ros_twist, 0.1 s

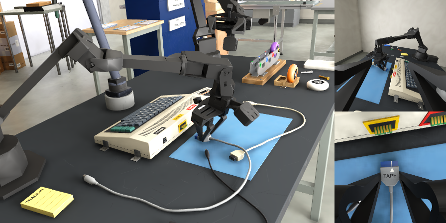R 399 -61 12, -27 0 -96, 1 100 0, 29. L 298 201 236, 26 -96 -13, -96 -27 5, 66. Camera 835 -722 442, -60 69 -41, 78 62 -8

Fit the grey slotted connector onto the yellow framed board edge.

right_twist: {linear: {x: -0.006, y: 0.002, z: 0.047}, angular: {x: -0.03, y: 0.04, z: 0.04}}
right_gripper: {position: 0.019}
left_twist: {linear: {x: 0.000, y: 0.000, z: 0.000}, angular: {x: 0.00, y: 0.00, z: 0.00}}
left_gripper: {position: 0.066}
